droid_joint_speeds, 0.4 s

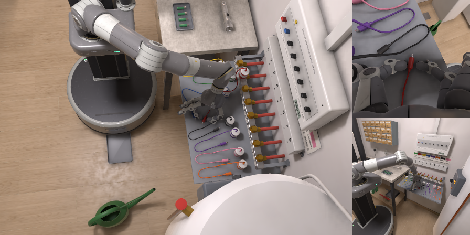R joints -36 69 45 84 123 -93 73, 469 483 8, 52 -29 -80, -41 -91 6, 21, tips 0 -23 158, 30 124 157, 0 22 159, -30 124 157. Torso joints 736. Base. Camera 955 190 1597, -30 9 -95, 11 99 6

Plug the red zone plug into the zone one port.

[0.00, 0.00, 0.00, 0.00, 0.00, 0.00, 0.00, 0.93, 0.000, 0.005, -0.002, 0.000, 0.000, 0.000, 0.000, -0.014, -0.001, 0.000, 0.000, 0.000, -0.001, 0.000, 0.000, 0.000]
